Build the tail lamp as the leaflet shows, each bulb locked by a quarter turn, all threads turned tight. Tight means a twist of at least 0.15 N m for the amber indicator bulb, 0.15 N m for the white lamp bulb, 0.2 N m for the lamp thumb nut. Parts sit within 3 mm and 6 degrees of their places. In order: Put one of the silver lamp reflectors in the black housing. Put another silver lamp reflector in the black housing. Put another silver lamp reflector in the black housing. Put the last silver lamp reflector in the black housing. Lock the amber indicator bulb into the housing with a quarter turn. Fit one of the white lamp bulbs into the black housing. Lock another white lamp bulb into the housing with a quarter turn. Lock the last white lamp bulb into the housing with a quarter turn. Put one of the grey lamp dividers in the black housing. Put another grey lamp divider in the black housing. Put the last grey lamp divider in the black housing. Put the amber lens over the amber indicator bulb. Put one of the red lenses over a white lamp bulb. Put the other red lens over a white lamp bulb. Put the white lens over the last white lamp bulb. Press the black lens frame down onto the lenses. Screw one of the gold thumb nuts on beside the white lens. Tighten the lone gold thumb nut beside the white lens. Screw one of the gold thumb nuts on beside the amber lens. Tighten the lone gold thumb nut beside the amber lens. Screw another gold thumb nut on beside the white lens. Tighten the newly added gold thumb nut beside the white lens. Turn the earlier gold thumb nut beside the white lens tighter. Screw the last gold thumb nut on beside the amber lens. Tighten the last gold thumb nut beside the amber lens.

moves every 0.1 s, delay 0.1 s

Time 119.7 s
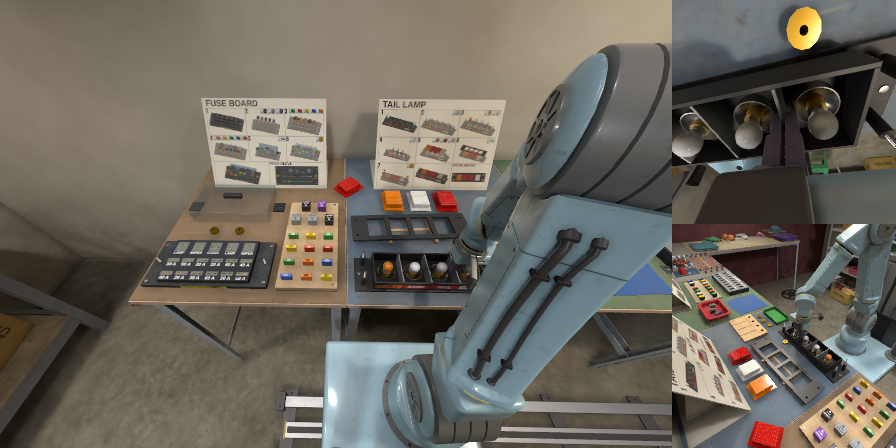C549 R580636328500600500600500498002e552519288

R500499500
R499491500
R498480501
R497465503
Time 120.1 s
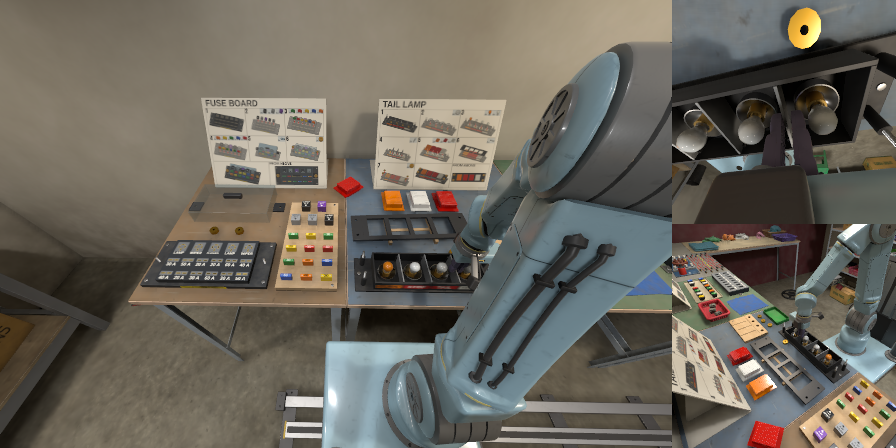C549 R580633328500600500600500498008e552519286

R495458508
R488470522
R480490538500500500540
R476502547499500500540
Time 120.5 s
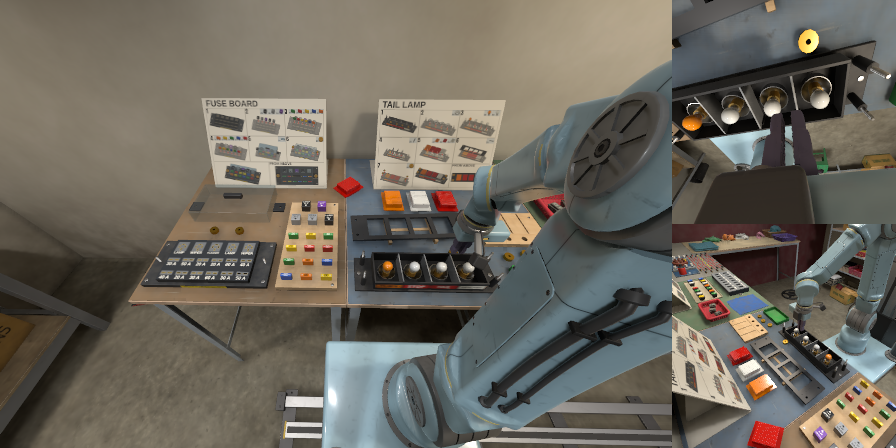C549 R576620335500600501600500498008e551517275

R475504547500500500540
R475505547500500501540e484512539
R476505547500500501538
R476505547
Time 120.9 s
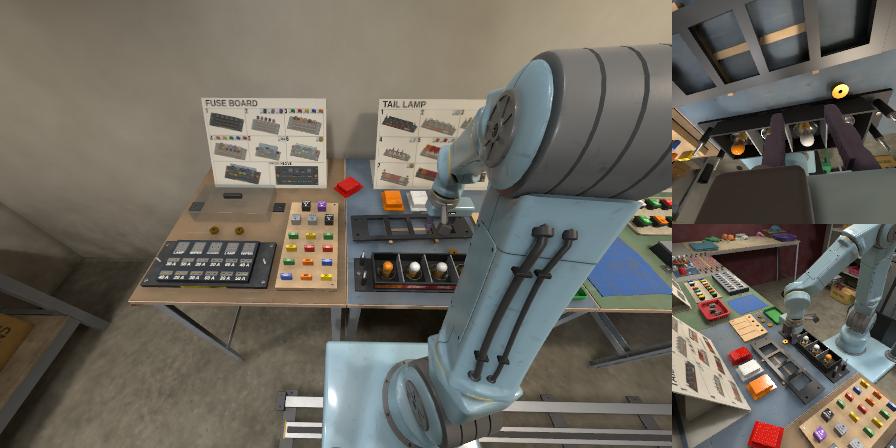C549 R565621355500600500600500498048e546520291

R475505547
R475506546
R476506546
R476505546
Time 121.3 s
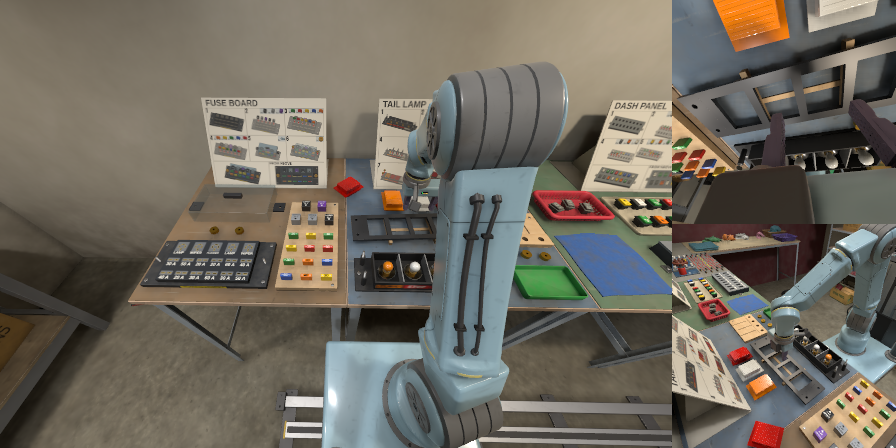C549 R555623376500600500600500498065e540527307

R477504544
R482504534
R488503523
R493501512
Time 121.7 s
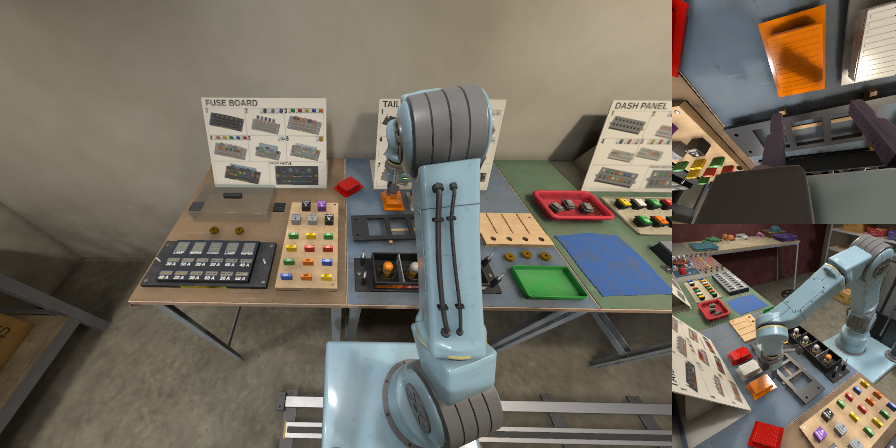C549 R546625393500600500600500498065e535536320

hold
hold
hold
hold
hold
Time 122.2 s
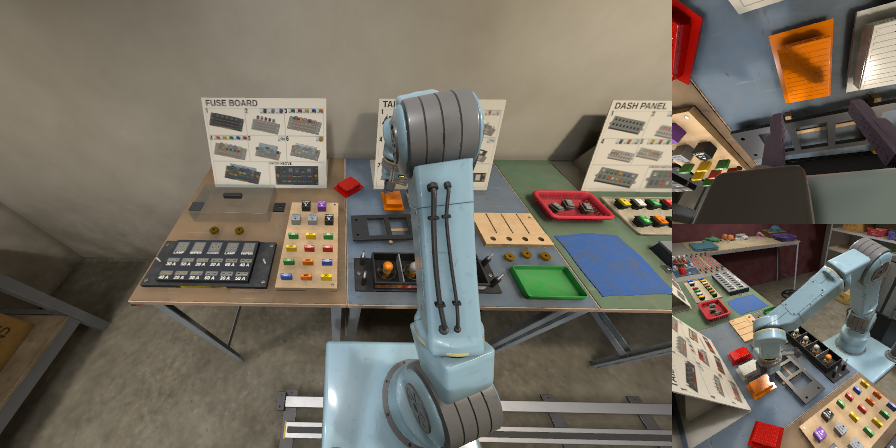C549 R545625395500600500600500498065e534538322

R501500500
hold
R501500500
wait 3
R500505505
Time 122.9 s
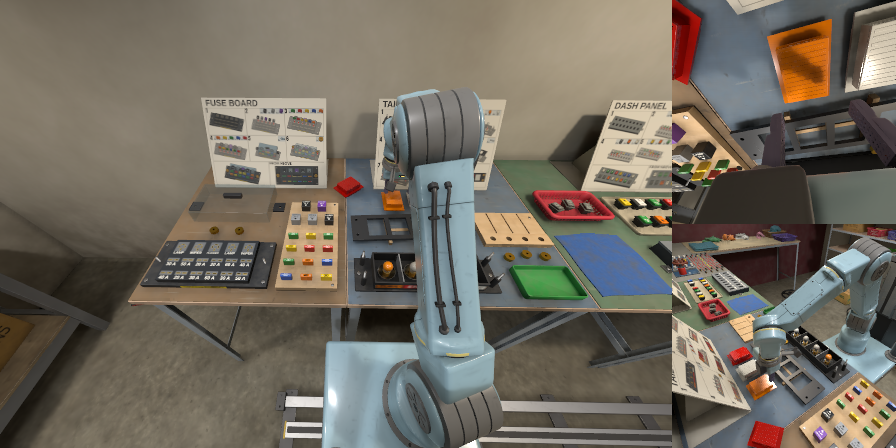C549 R545625395500600500600500498065e534538322

R500512509
R501518513
R502521514
R501520509
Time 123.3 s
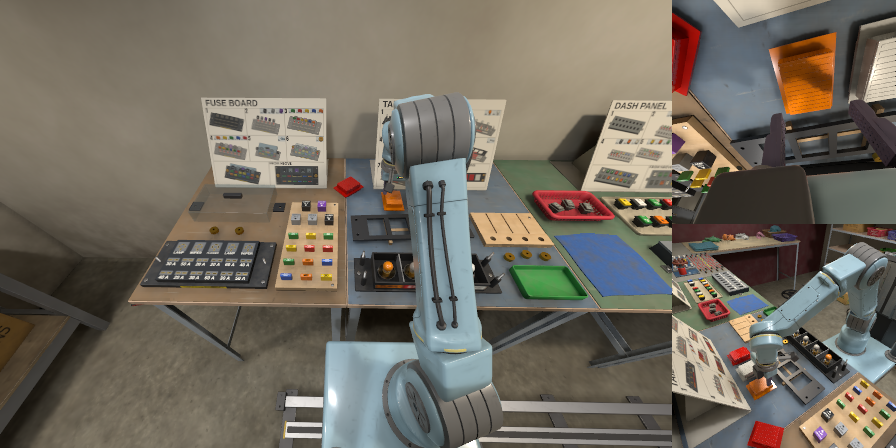C549 R545630398500600500600500498065e534541327

R500517504
R501513500
R503510500
R502505500
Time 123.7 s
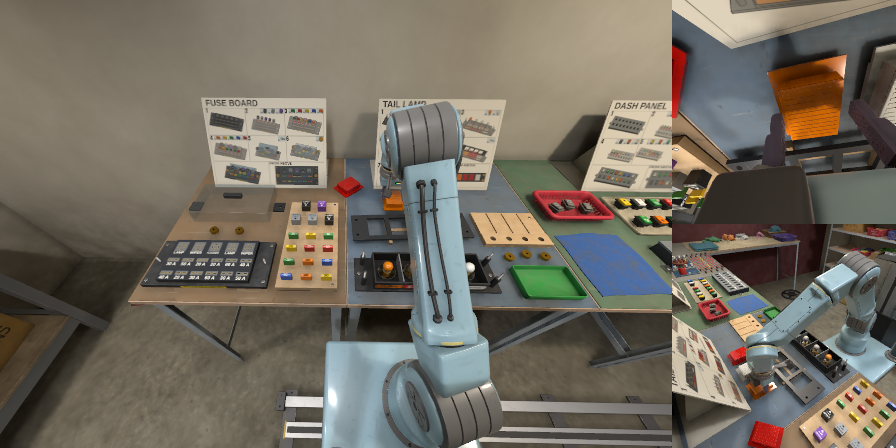C549 R546637401500600500600500498065e534545331

hold
hold
R500500500500500500478
hold
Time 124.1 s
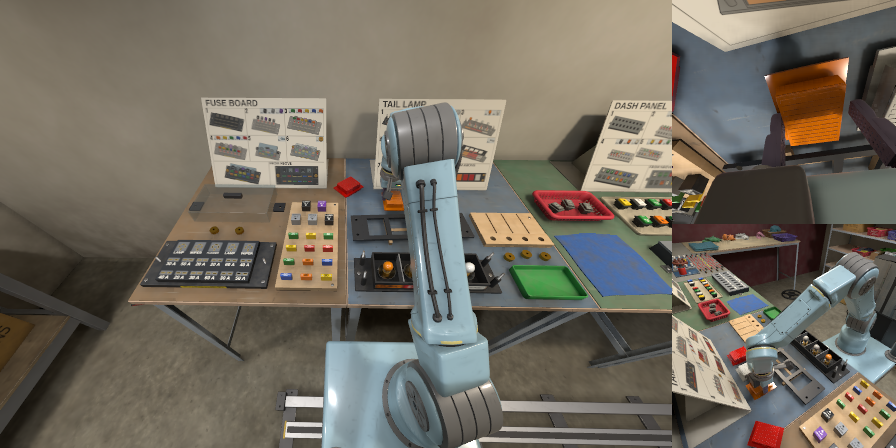C549 R546639401500600500600500498065e534546332

hold
hold
hold
hold
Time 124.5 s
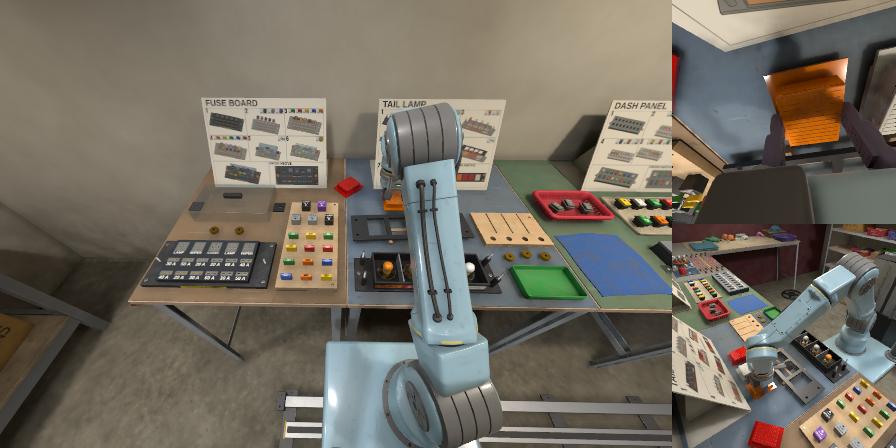C549 R546639401500600500600500498053e534546332

R500494500
R500484500
R500470499
R500456498
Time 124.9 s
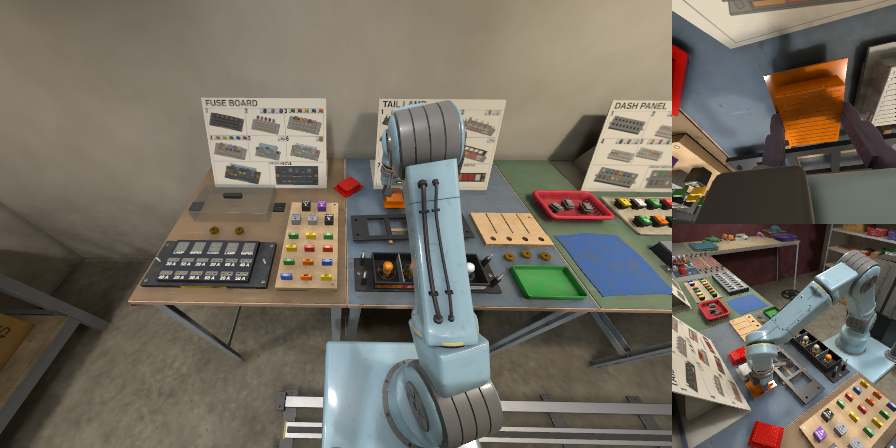C549 R546634401500600500600500498053e534545330

R497455487
R493465471e496474467
R490480457
R489491450
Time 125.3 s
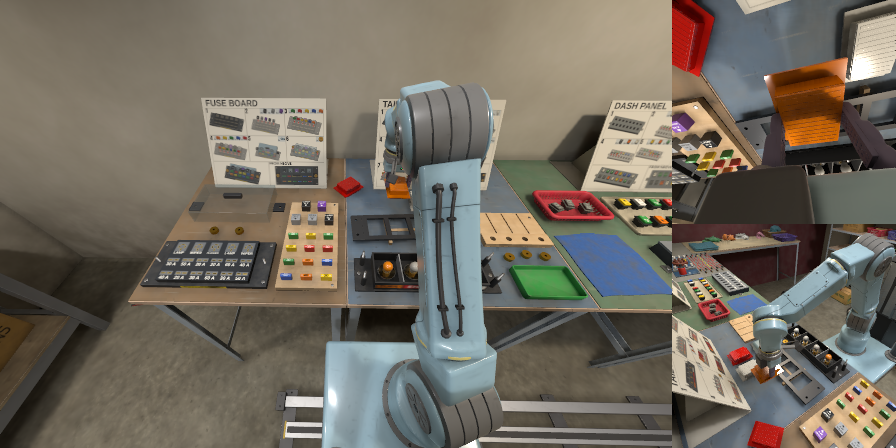C549 R545617392500600501600500498053e534536320

R489498447
R488500446499500499500
R488500446
R489501446
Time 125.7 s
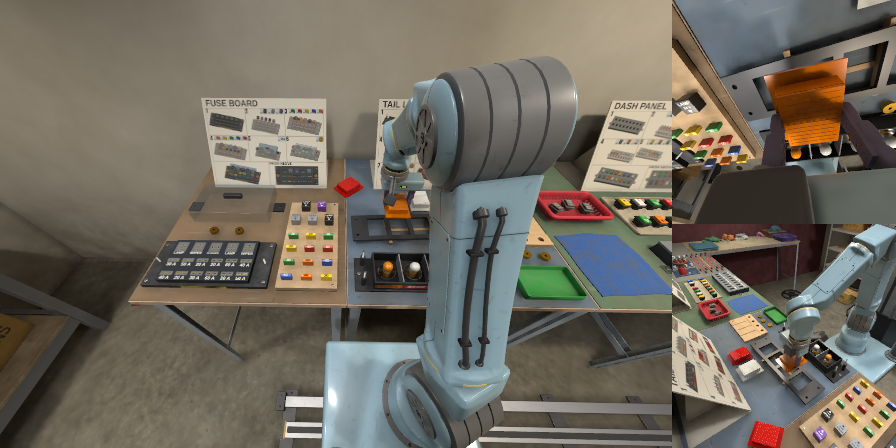C549 R539616369500600500600500498053e535525301

R489501446
R488500447
R488500446
R488500446
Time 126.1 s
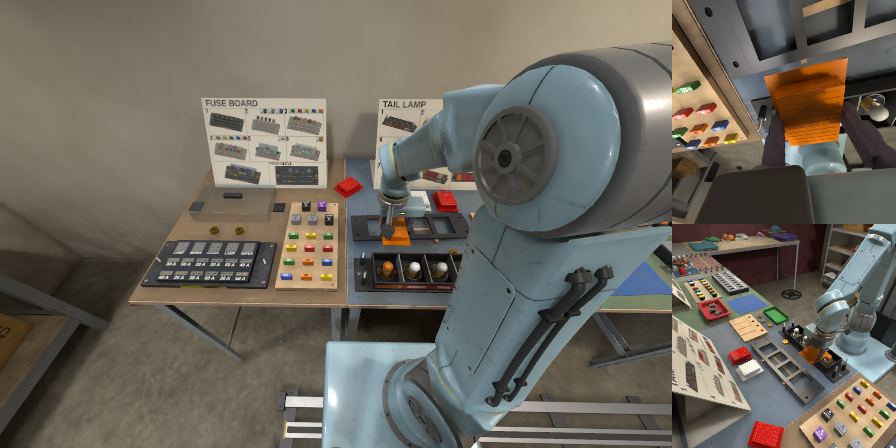C549 R534616346500600500600500498053e540518282

R490504455
R494510472
R497512487
hold
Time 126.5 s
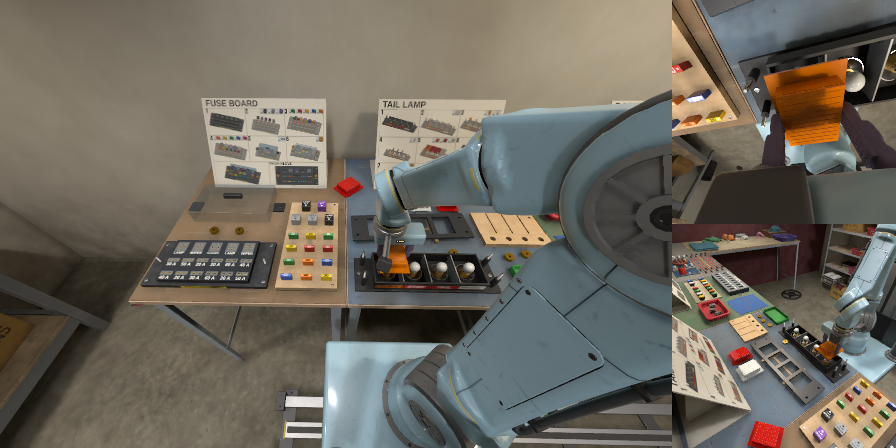C549 R530619330500600500600500498053e547516269

R500501499
hold
R500500500
R499503501
R499509502
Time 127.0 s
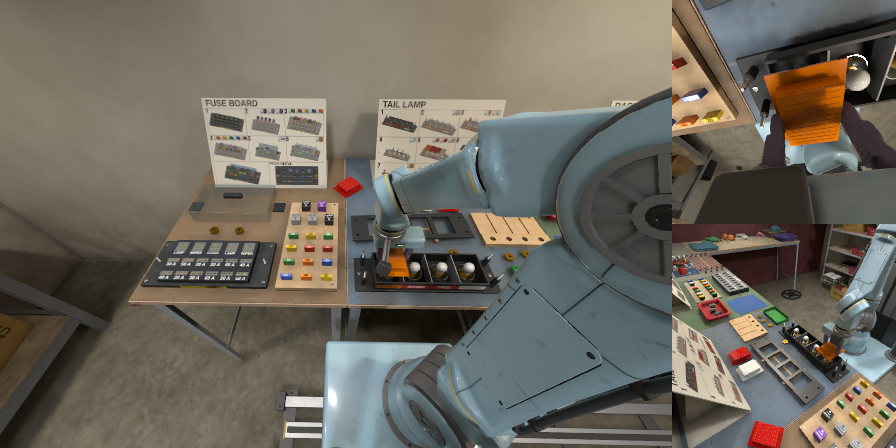C549 R530620329500600500600500498053e546516269

R499514502
R500515501
R500513501
R500511500
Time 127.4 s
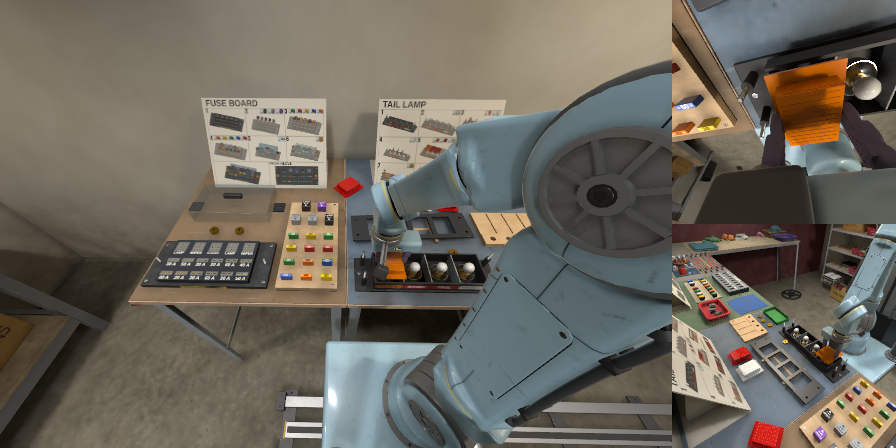C549 R530625330500600500600500498053e543516274

R500509500
R500507500
R499504500
hold
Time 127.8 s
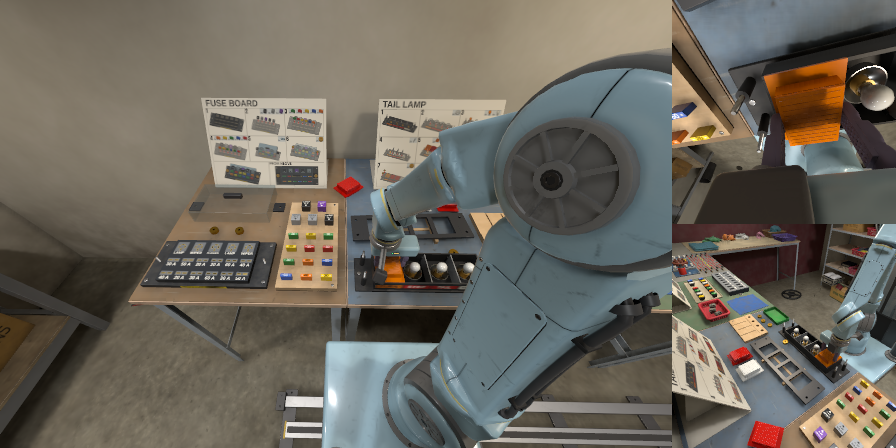C549 R530629330500600500600500498053e541517277

hold
R500501500500500500510
hold
hold
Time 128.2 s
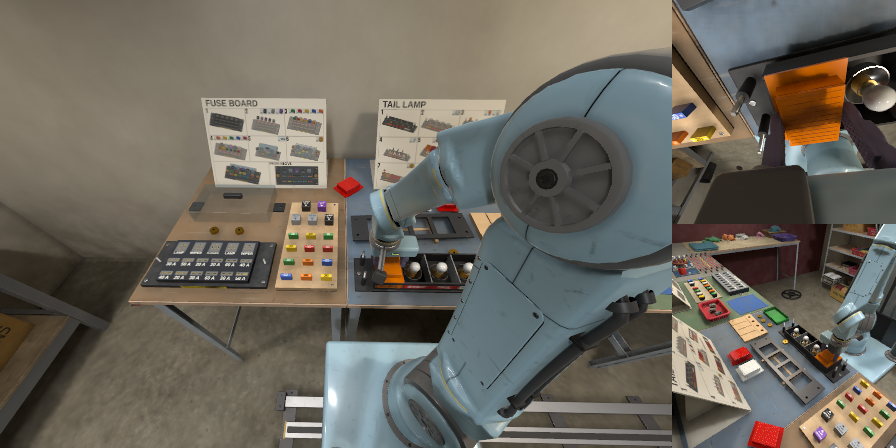C549 R530630330500600500600500498059e541517277

hold
R500498500
R499490500
R499480501
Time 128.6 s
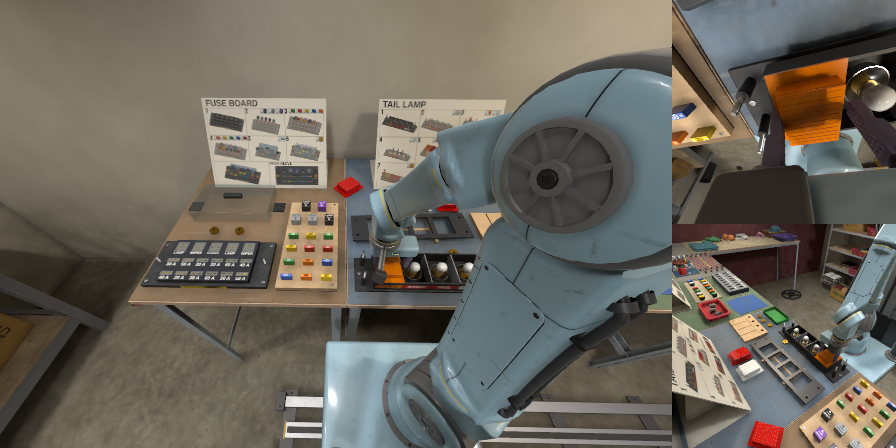C549 R530629330500600500600500498063e541517277

R504470506
R512466514
R523478525
R531496534500500500503
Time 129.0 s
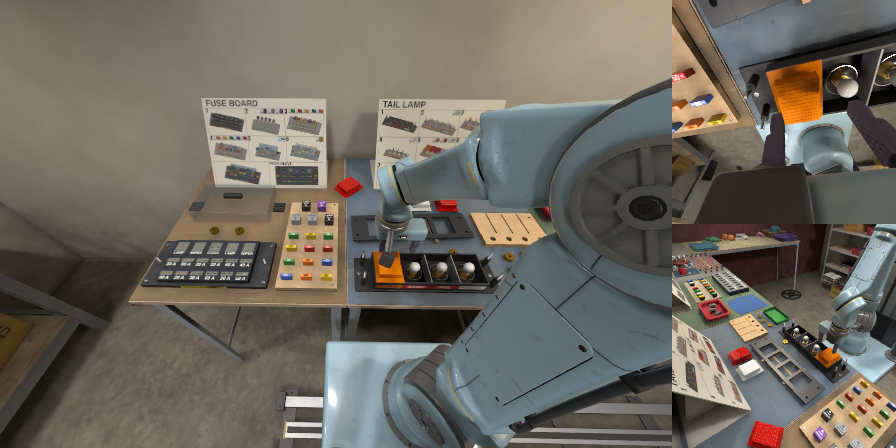C549 R533616334500600500600500498063e546516270

R536506539
R537507539
R537507539
R536507539e492512540
